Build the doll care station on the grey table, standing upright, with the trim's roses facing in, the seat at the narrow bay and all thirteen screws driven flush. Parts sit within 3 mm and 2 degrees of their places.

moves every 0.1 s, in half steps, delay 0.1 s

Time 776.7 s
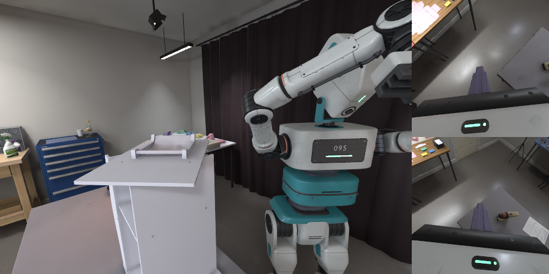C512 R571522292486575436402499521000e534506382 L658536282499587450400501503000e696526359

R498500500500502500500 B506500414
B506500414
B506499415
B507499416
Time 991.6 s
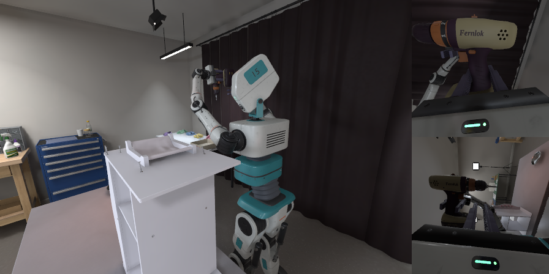C512 R542487620419500441506599492018e619535606 L537457607581500559488402516047e486512516

B540500505
B532500504
B524500503
B516500502
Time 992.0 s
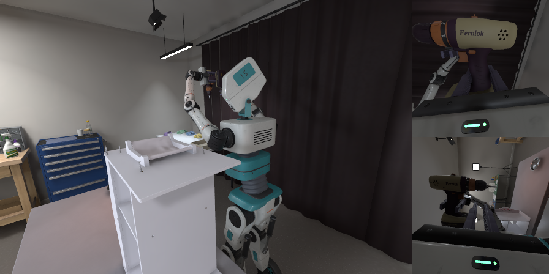C512 R529487635420500440506599492018e607535622 L524457621580500560488402516047e475512529

B508500501
B502500502
B501500505
B502500511
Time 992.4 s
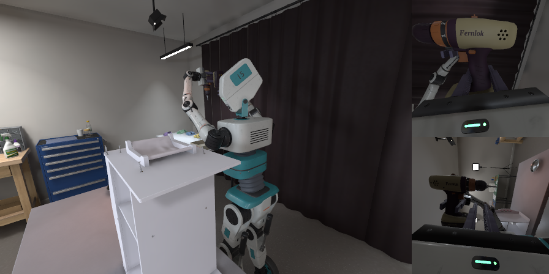C512 R526487638421500439506599492018e603535626 L521457624579500561488402516047e472512532

B504500517
B505500523
L497494495 B507500528
R499498496 B508500533
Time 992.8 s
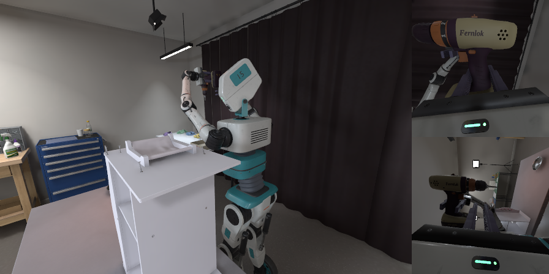C512 R517487637424500435507599492018e593535630 L513457623576500565487402515047e469512527

B508501537
B509501542
B510500547
R500498496 L500494496 B511500552
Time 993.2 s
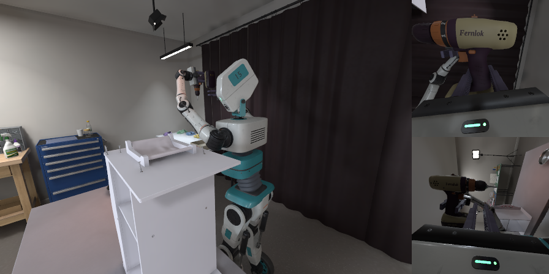C512 R501487634431500427507599493018e580535634 L499457619569500573485402514047e465512521

B512501556
B513501560
L501494494 B514501564
B514501567
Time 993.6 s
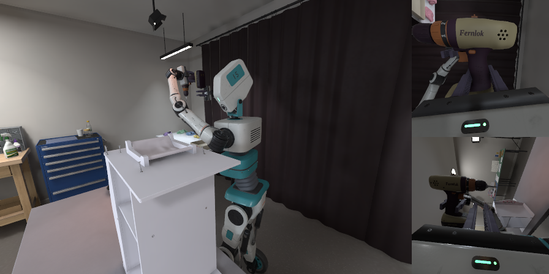C512 R477487625445500417508599494018e554535639 L477457611555500583483402511047e460512507

B515501570
L504494495 B516501573
B516501576
B517501579
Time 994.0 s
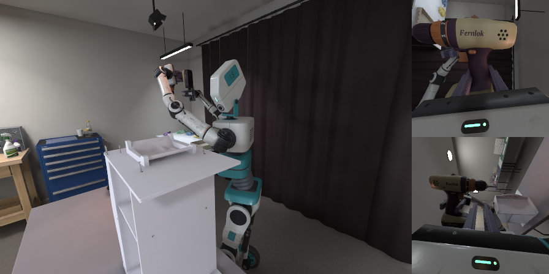C512 R448487608464500407509599496018e521535638 L452457594536500593481402507047e457512490

R502498496 B517501581
B518501582
B518502583
B518502584
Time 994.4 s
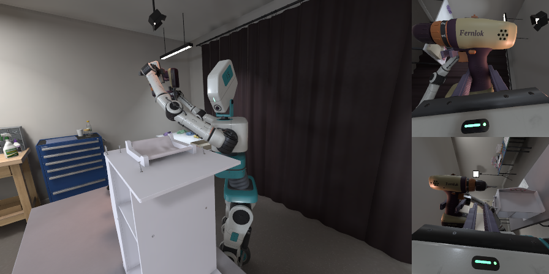C512 R417487578491500400510599499018e474534625 L425457566509500600480402502047e460512464

B518501584
B518501585
R504498500 B518502585
B518502585
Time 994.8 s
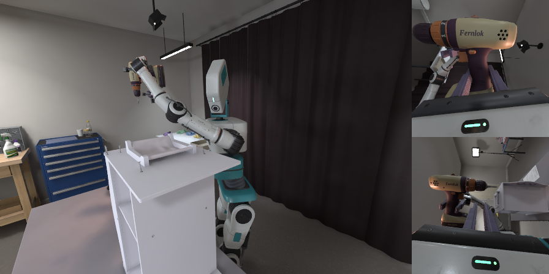C512 R400487548514500401510599501018e448534610 L409457537486500599480402497047e465512449

B518501584
B518501582
L506494501500500502500 B517501581
B517501579
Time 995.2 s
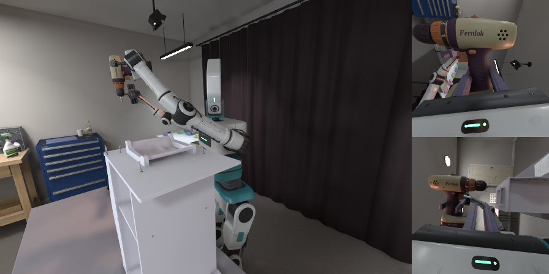C512 R388487510539500408509599504018e420535582 L400457502461500592482402492047e477512431

B517501577
B516501574
B515501572
L505492505 B515501569
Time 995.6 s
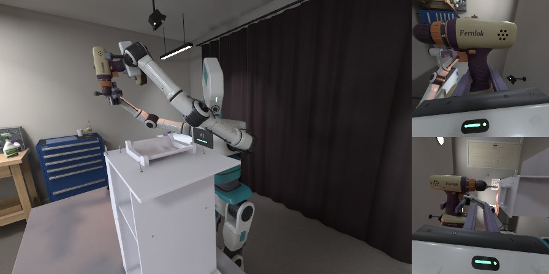C512 R387487469562500421508599506018e397535543 L400457465438500579484402487047e495513415

B514501565
L503494503 B513501562
B512501558
R502498505 B512501554
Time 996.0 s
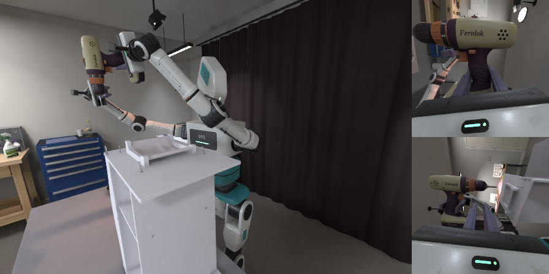C512 R392487443575500433507599508018e390535521 L406457441426500567487402485047e506512410

B511500549
B510500544
L502494505 B508500540
B507500535
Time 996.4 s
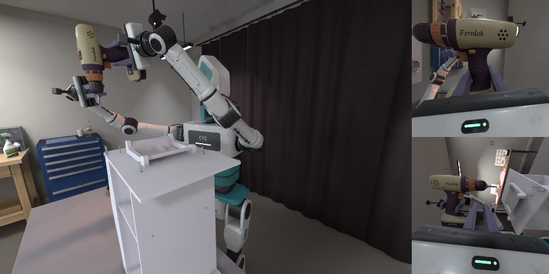C512 R401487419585500447505599509018e385535494 L415457419415500553489402483047e520512405

B506500530
L501494506 B506501525
B505500520
R500498503 B503500514
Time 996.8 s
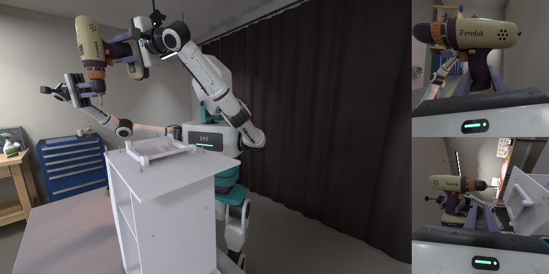C512 R407487408589500454505599509018e385535483 L421457410411500546491402482047e525512404

B501500508
L502492507
hold
hold
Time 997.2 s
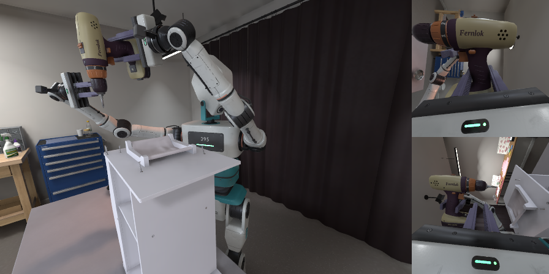C512 R409487404590500456504599509018e385535479 L423457407410500544491402482047e528512403

R500500503
hold
hold
hold
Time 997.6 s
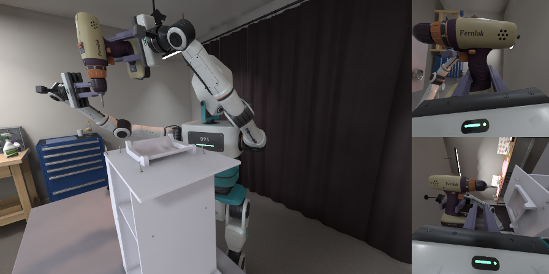C512 R409487405590500456504599509018e385535479 L423457407410500544491402482047e528512403

E493499
E474498
E445495
E413493
E384490
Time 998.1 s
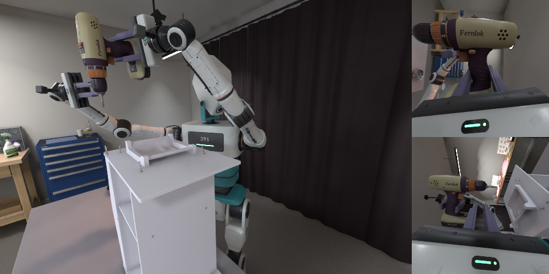C512 R409487405590500456504599509018e385535479 L423457407410500544491402482047e528512403

E362489
E349487
E347487
E356488
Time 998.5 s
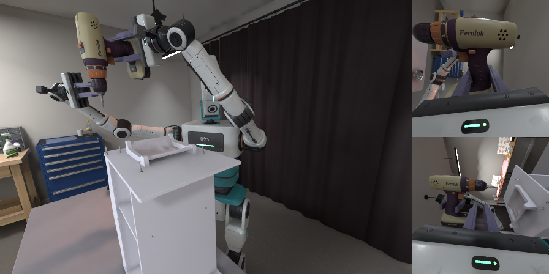C512 R409487405590500456504599509018e385535479 L423457407410500544491402482047e528512403

E374490
E400492
E433494
hold
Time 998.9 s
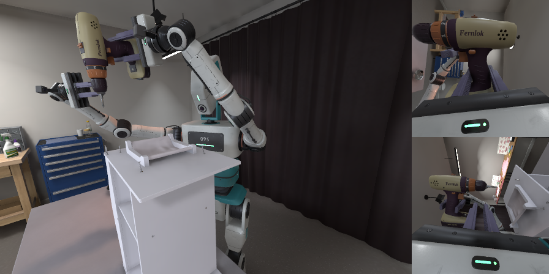C512 R409487405590500456504599509018e385535479 L423457407410500544491402482047e528512403

hold
hold
hold
hold
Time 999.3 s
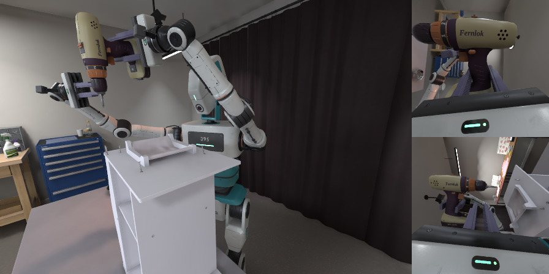C512 R409487405590500456504599509018e385535479 L423457407410500544491402482047e528512403

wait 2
R494502512500500500540 L496516511
R486506521500500500540 L491538520
R479508528500500500540 L484558534
R475510533500500500540 L483562545
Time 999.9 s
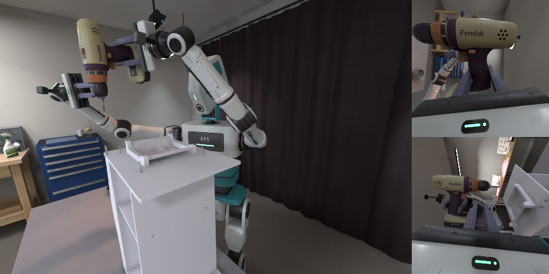C512 R407488407590500456504599509024e384536481 L422462409410500544491402482047e529517399

R476510537500500500540 L479564550
R478510536498500501526 L480560545
R481508531 L480554532
R485506525 L481544518
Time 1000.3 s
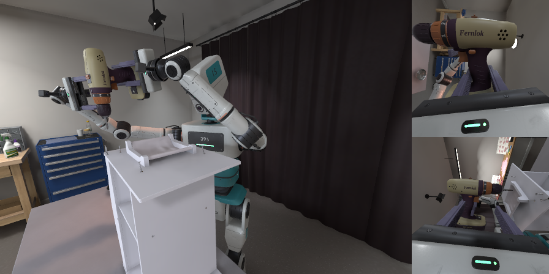C512 R401490415590500456504600509090e381538487 L416479419410500544491402482047e532531392

R488504520 L485534510
R490504516 L489524509
L495510507
R501500504
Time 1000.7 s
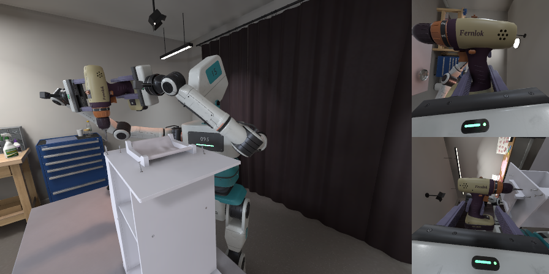C512 R398491418590500456504600509090e380539488 L413487421410500544491402482047e532535391

hold
hold
hold
hold
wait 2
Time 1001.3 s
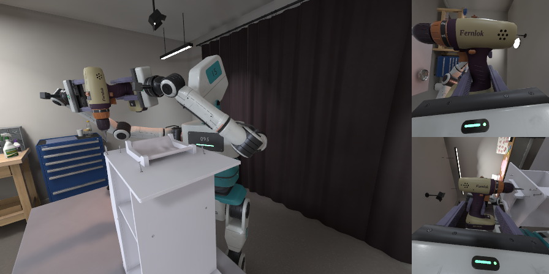C512 R398492418590500456504600509090e380539488 L413488421410500544491402482047e532535391

hold
L503490500
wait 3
R522504492 L499502506497500503500
R542508482500502500500 L498510510493500504500
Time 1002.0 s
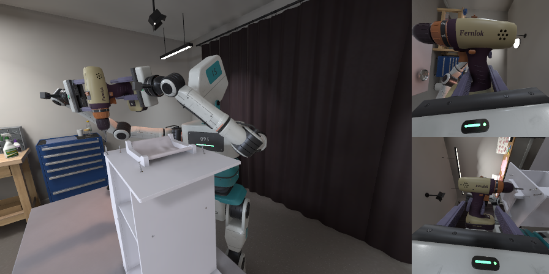C512 R398492418590500456504600509090e380540489 L413487421410500544491402482047e531535391

R552510478 L499508506
R552508478502502499500
R550504480 L504492502
R548502479
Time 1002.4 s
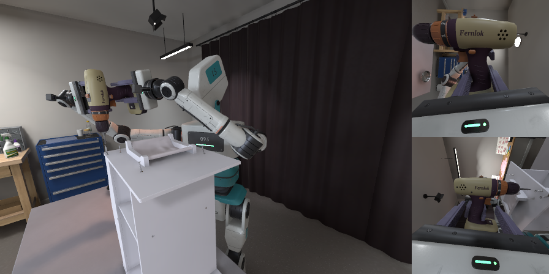C512 R409494413589500455505599509090e379546490 L412490422410500544492401485047e532536391

R545502479
R545502479
R543500480
R539498484
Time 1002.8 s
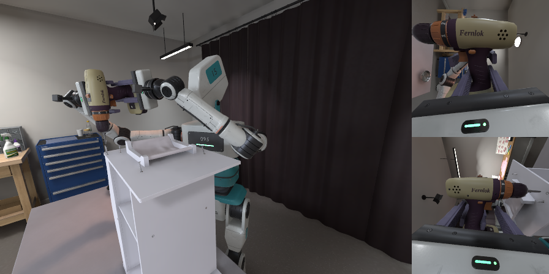C512 R418494409589500455505599509090e379547488 L412490422410500544492402485047e532536391

R524498491
hold
hold
hold
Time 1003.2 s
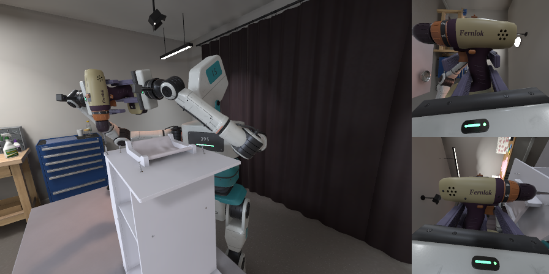C512 R423494406589500455505599509090e379548487 L412490422410500544492402485047e532536391

hold
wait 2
Le507494499
Le520476499
Le527458501
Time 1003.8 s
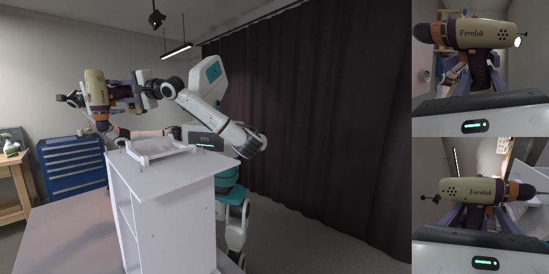C512 R423494406589500455505599509090e379548487 L412490422410500544492402485047e532536391

Le528460503
Le528458506
Le528456509
Le523460509
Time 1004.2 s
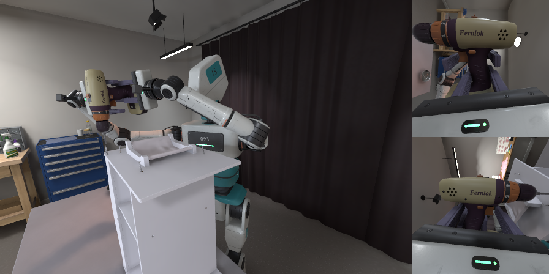C512 R423494406589500455505599509090e379548487 L412490422410500544492401485047e537528391

Le517462512
Le517464512
Le514470511
hold
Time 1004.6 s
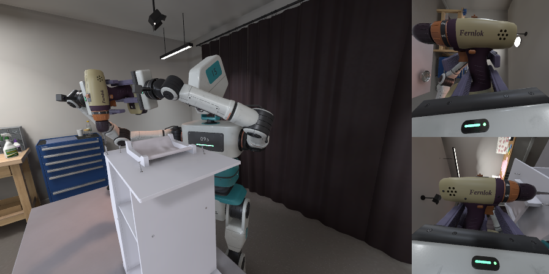C512 R423494406589500455505599509090e379548487 L412490422410500544492401485047e541520393

hold
hold
R498504507498502501500 L497498505
R496510511498504501500 L493504511
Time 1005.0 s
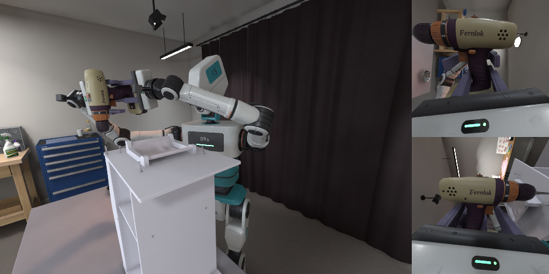C512 R422495406589500454505599509090e379548488 L412490422410500544492401485047e542518394

R495510509 L495506509
R498508504498502501500 L499504506
R503506500498502501500 L503500500
R504504502497502500500 L503500500
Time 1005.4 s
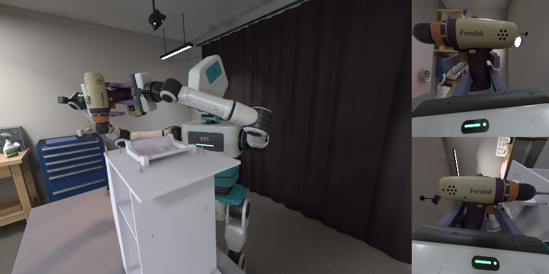C512 R422497407588500452504600508090e378550490 L411492423410500544492401485047e542519393

R503504503 L504500502
R501504502 L503500503
L503496500
hold
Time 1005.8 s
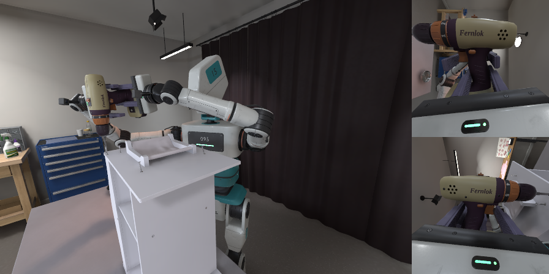C512 R422498407588499452505600507090e378551491 L411493423410500544492401485047e542520393

R504498499 L504494499
R506498498 L506494498
R507498496 L507494496
R507498496 L509494495
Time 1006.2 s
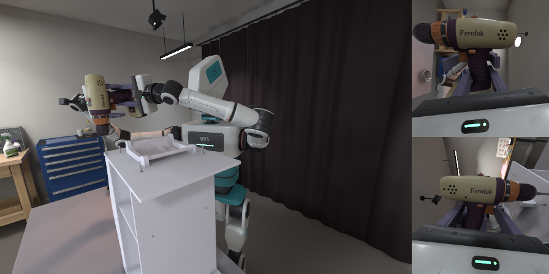C512 R422498407588499452505600507090e378551491 L411493423410500544493401485047e542520393

R506498498
R504500499 L504494499
L503494500
hold
